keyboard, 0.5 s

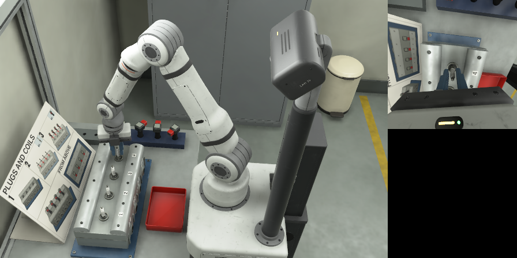R -249 1188 1047, 0 100 0, 99 0 13, 17. Base. Camera 1341, 2 71 70, 100 -2 0

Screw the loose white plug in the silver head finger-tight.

> q13 x17
